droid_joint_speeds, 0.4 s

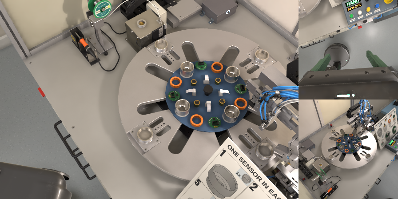R joints 29 19 85 1 72 -30, 423 -270 238, 8 -2 -100, 1 -100 2, 110. Torso joints 493. Base. Camera 543 -353 877, 16 48 -86, 93 -36 -3

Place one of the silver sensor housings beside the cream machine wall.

[-0.41, -0.17, 0.10, 0.12, -0.49, 0.25, 0.00, 0.000, 0.000, 0.000, 0.000]
